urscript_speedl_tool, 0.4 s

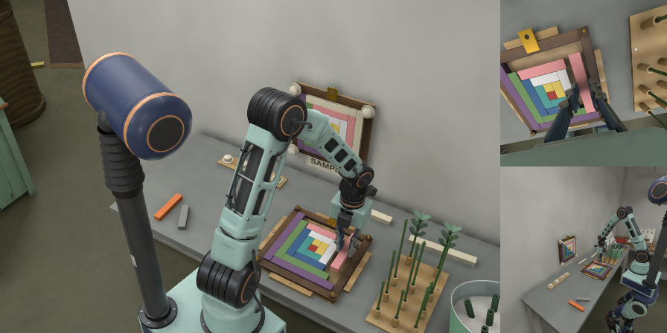R 234 1136 969, 0 100 0, 84 0 -54, 22. Base. Camera 1205, -2 65 76, 100 3 0

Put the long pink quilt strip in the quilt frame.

speedl(in_tool([-0.001, 0.001, 0.050, 0.01, 0.01, 0.00]), a=5)
rq_move(230)
set_base([0.000, 0.000, 0.000])
